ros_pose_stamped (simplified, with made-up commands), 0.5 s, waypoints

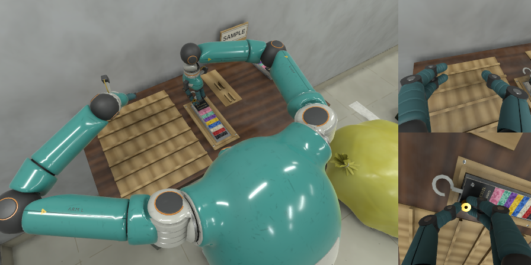R 501 -83 60, 0 0 -100, -95 -31 0, 8, tips 0 -13 146, 12 12 146, -12 12 146. L 558 193 185, 72 -23 -65, -30 -95 0, 63, tips 0 41 146, 12 -40 147, -12 -40 146. Base. Camera -96 240 811, 49 -28 -83, -53 -85 -3
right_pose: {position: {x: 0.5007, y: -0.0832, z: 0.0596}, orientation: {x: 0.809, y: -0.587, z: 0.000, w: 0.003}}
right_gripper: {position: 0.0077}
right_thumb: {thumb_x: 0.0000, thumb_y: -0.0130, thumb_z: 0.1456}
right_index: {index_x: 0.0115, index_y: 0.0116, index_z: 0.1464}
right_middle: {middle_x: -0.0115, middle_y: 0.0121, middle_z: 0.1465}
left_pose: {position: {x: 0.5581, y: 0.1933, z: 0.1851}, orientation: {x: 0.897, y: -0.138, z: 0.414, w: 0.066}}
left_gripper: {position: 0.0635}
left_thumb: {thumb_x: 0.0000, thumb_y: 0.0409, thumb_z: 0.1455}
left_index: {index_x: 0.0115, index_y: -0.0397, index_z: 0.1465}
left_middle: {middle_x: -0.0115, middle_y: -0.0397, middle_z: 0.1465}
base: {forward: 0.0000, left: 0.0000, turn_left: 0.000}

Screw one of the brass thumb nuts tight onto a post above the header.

right_pose: {position: {x: 0.5006, y: -0.0851, z: 0.0594}, orientation: {x: 0.355, y: -0.935, z: 0.003, w: 0.005}}
right_gripper: {position: 0.0000}
right_thumb: {thumb_x: 0.0000, thumb_y: -0.0030, thumb_z: 0.1416}
right_index: {index_x: 0.0115, index_y: 0.0056, index_z: 0.1444}
right_middle: {middle_x: -0.0115, middle_y: 0.0041, middle_z: 0.1435}
left_pose: {position: {x: 0.5578, y: 0.1934, z: 0.1853}, orientation: {x: 0.899, y: -0.139, z: 0.411, w: 0.063}}
left_gripper: {position: 0.0636}
left_thumb: {thumb_x: 0.0000, thumb_y: 0.0411, thumb_z: 0.1455}
base: {forward: 0.0004, left: -0.0003, turn_left: 0.000}
